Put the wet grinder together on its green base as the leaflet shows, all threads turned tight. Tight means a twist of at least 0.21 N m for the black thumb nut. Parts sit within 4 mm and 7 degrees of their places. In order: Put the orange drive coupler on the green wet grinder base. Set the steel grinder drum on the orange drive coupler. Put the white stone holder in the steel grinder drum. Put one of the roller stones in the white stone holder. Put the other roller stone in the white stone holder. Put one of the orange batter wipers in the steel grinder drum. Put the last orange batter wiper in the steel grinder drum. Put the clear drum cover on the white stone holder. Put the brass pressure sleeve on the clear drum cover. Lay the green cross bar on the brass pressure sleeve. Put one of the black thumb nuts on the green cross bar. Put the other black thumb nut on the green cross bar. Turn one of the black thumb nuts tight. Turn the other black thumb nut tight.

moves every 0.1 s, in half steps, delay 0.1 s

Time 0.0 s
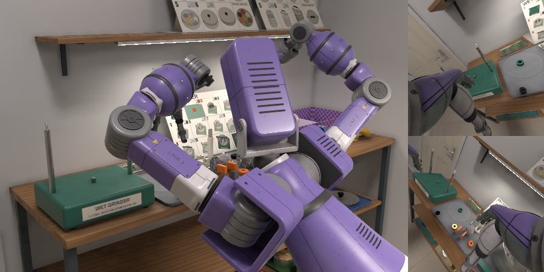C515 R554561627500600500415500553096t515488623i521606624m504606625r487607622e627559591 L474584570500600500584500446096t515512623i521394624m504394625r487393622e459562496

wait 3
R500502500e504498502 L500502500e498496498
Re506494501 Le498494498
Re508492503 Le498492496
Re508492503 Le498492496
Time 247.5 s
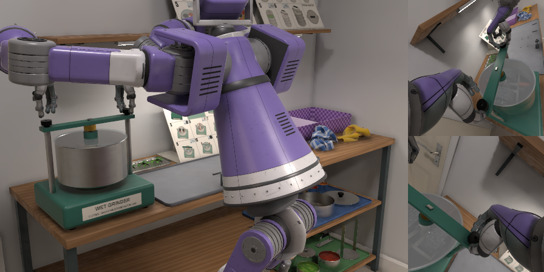C515 R436575621500600500438500579023t511525624i524562625m506564625r490540563e504506651 L384567579500600500491500400045t515483624i524423625m506423625r490460566e412523490

R500498502500556500500t509530490m499482492r500500497
R502500502502558500500t512531490
R504500500502546500500t514531489r500500497
R504500500500526500500
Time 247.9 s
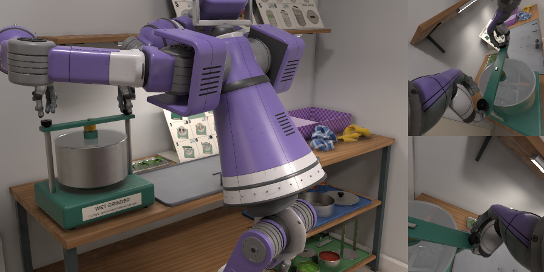C515 R436575621500600500475500597022t506526623i524560625m506564625r490540560e496507646 L384567579500600500491500400045t515483624i524423625m506423625r490460566e412523490

Rt517531489m499481491r500501497
R504500500500502498500
Rt518531489
Rt519531488r500501499
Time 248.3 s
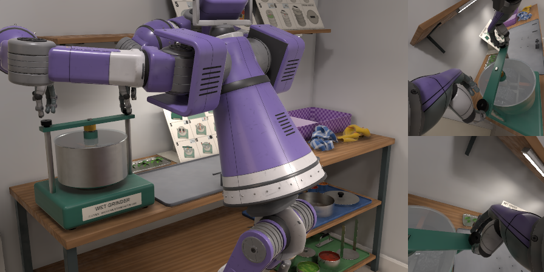C515 R436575621500600500478500598022t507526623i524560625m507564625r490541557e496507645 L384567579500600500491500400045t515483624i524423625m506423625r490460566e412523490

Rt510516496i498492497m498490496 Lt500505500i500496500m500495500
R504498500t499500500i500499500m500499500r500500501 L500498500
Rt499499500i500501500m500501500r500499501 L500496500i500496500m500496500
R502496500t500498500i500502500m501501500e500492496
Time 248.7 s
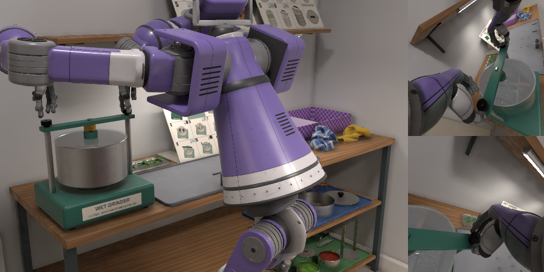C515 R436574621500600500479500598025t506524623i525561625m507566626r490541557e496507645 L384567579500600500491500400054t515487624i524419625m506418625r490460566e412523490

R502492500t501498500i499502500m500501500 L502492500500498500500
R502484500t501498500i499502500m500502500 L502484500
R502468500500494500500t504494500i500510499m499508499r500500503 L502468498500496500500
R502448498500490500500t506490501i500516499m499512499r500499505 L502448498500490500500
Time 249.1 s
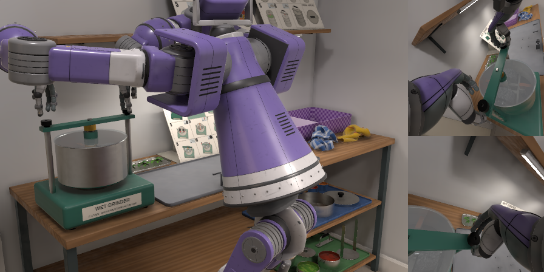C515 R436572621500600500479500598029t507522623i524565626m508568626r490541558e497505645 L385565579500600500492500400054t515488624i524418625m506418625r490460566e412522490

R507430489500484500500t506489501i499518500m499513500r500499506 L507430491500484500500
R518418478500478500500t505493501i499510500r500500505e532452500 L518418480500478500500e515470472
R532424462500472500500m500504500r500500504 L532424462500474500500e521474455
R544446445500472500500 L544444445500472500500e527488438
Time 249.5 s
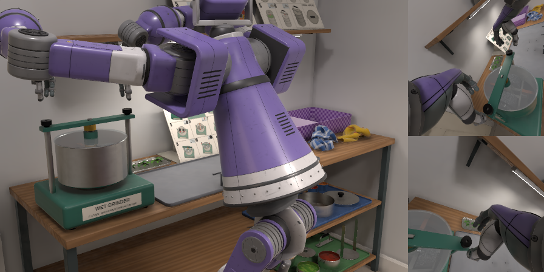C515 R439558619500600500466500594055t513512624i524582625m507581626r490540564e503496645 L387550576500600500504500400054t515488624i524418625m506418625r490460566e415516484

R546470442500476500500 L544472443498474500500e529504440
R533486456500482500500 L533486456500482500500e525508453
R519496476500488498500 L521498473500490498500e517504472
R507500491
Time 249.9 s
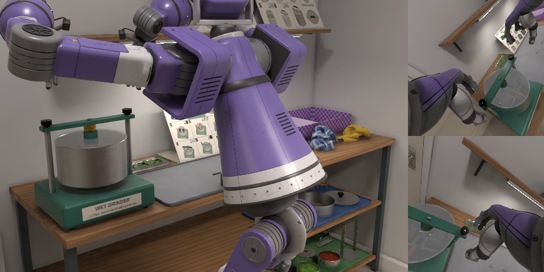C515 R447552608500600501451499587056t514511625i524582625m507582625r490540566e505492645 L395544566500600500521500402054t515488624i524418625m506418625r490460566e420517474

L502500498
hold
hold
hold
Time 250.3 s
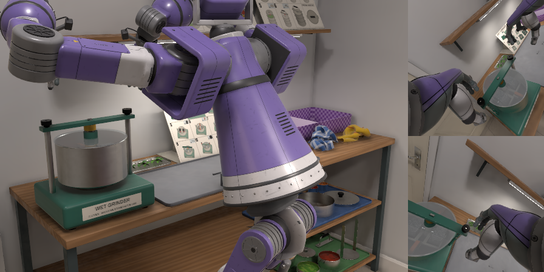C515 R447552608500600501451500587056t514511625i524582625m507582625r490540566e505492645 L395544565501600500521500402054t515488624i524418625m506418625r490460566e420517474

hold
L498500500
R500500498
hold
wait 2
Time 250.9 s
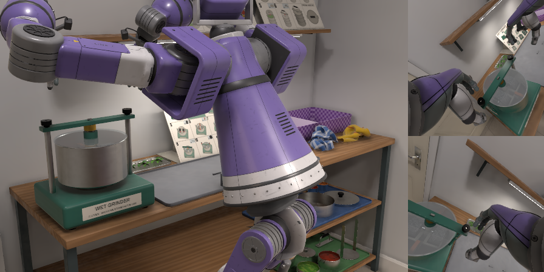C515 R447552608500600500451500587056t514511625i524582625m507582625r490540566e505492645 L395544565501600500521500402054t515488624i524418625m506418625r490460566e420517474

hold
hold
hold
hold
